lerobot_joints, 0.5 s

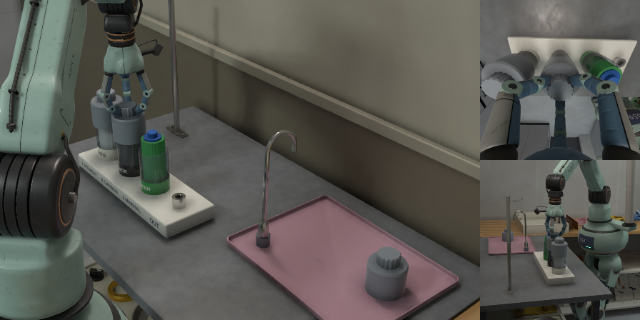R joints -25 36 80 -3 60 168, 526 242 1027, 0 -1 -100, -78 -63 1, 36, tips 0 -25 146, 23 13 145, -24 14 146. Torso joints 313. Base. Camera -549 -625 1647, 77 41 -49, 48 -88 0
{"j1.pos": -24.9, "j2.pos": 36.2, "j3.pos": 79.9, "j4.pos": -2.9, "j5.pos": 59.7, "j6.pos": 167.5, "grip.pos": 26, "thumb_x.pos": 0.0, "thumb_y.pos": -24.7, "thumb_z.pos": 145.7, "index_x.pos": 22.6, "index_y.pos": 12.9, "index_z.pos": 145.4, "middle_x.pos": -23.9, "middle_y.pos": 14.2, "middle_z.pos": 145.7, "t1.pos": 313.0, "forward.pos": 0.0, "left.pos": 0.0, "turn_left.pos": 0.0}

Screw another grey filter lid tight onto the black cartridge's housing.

{"j1.pos": -25.0, "j2.pos": 36.0, "j3.pos": 80.1, "j4.pos": -3.3, "j5.pos": 59.8, "j6.pos": 164.8, "grip.pos": 32, "thumb_x.pos": 0.0, "thumb_y.pos": -30.7, "thumb_z.pos": 146.2, "index_x.pos": 27.3, "index_y.pos": 15.2, "index_z.pos": 145.8, "middle_x.pos": -28.4, "middle_y.pos": 17.0, "middle_z.pos": 146.1, "t1.pos": 313.0, "forward.pos": 0.0, "left.pos": 0.0, "turn_left.pos": 0.0}
